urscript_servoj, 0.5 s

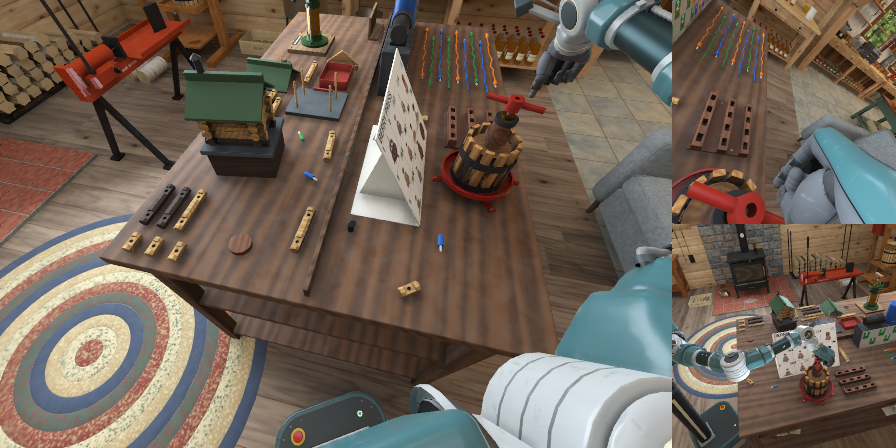R joints 110 69 -109 59 68 -68 50, 578 -637 281, -1 0 -100, 56 -83 -1, 0, tips 21 44 81, 17 48 125, 6 43 75, -10 40 66, -23 38 60. Torso joints 720. Base. Camera 124 -28 631, 55 -17 -82, -29 -96 0
servoj([1.9119, 1.2021, -1.8984, 1.0358, 1.1951, -1.1875, 0.8720])
rq_move(255)
set_thumb([0.021, 0.044, 0.081])
set_index([0.017, 0.048, 0.125])
set_middle([0.006, 0.043, 0.075])
set_ring([-0.010, 0.040, 0.066])
set_little([-0.023, 0.038, 0.060])
set_torso([0.720])
set_base([0.000, 0.000, 0.0000])

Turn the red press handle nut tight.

servoj([1.9339, 1.3663, -1.8819, 1.3159, 1.0971, -1.2513, 0.9848])
set_middle([0.006, 0.044, 0.075])
set_ring([-0.010, 0.040, 0.067])
set_little([-0.022, 0.038, 0.060])
set_base([0.000, 0.000, 0.0001])
